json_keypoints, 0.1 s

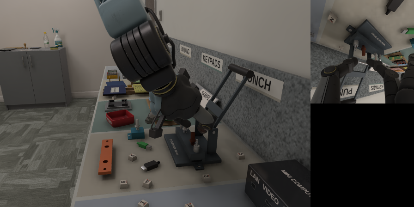R 790 -119 99, 49 47 -73, -69 72 0, 24, tips 0 -25 176, 30 125 157, 0 22 178, -30 125 157. Camera 630 -661 351, 11 94 -33, 99 -12 -1
{"arm": {"points": [731.5, -175.7, 186.7, 805.6, -134.6, 98.9, 775.4, -103.3, 98.8], "thumb": [0.0, -24.5, 175.8], "index": [30.3, 124.8, 156.7], "middle": [0.0, 22.3, 177.9], "ring": [-30.3, 124.6, 157.0]}}

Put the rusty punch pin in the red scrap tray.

{"arm": {"points": [731.3, -175.1, 182.6, 805.4, -134.2, 94.8, 775.1, -102.7, 94.7], "thumb": [0.0, -24.4, 175.9], "index": [30.3, 124.1, 156.6], "middle": [0.0, 22.7, 178.0], "ring": [-30.3, 125.1, 157.3]}}
